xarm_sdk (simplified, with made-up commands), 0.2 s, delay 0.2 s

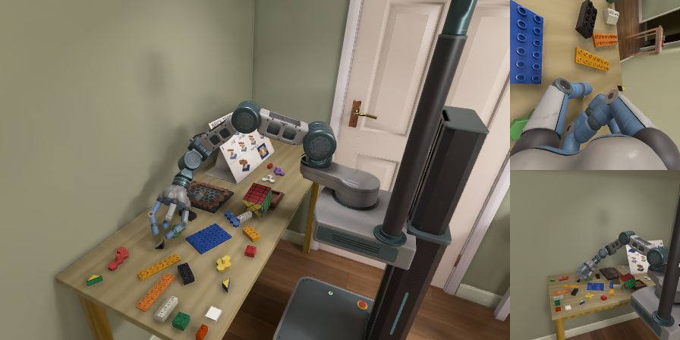R 601 367 55, -12 79 -60, 83 41 38, 21, tips 0 -20 157, -23 0 97, 0 20 158, 14 0 131. Base. Camera 29 945 701, 35 -81 -47, -91 -42 4
arm.set_servo_cartesian([601.2, 366.9, 55.2, 147.2, -44.8, 140.8])
arm.set_gripper_position(109)
arm.move_thumb(0.0, -19.8, 157.5)
arm.move_index(-22.7, 0.0, 97.3)
arm.move_middle(0.0, 19.7, 157.5)
arm.move_ring(14.0, 0.0, 131.3)
base.move(0.0, 0.0, 0.0)

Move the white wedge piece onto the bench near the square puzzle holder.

arm.set_servo_cartesian([601.3, 367.0, 47.8, 147.3, -44.9, 140.7])
arm.move_thumb(0.0, -19.6, 157.4)
arm.move_index(-23.4, 0.0, 98.4)
arm.move_ring(16.6, 0.0, 128.8)
base.move(0.1, 0.0, 0.0)
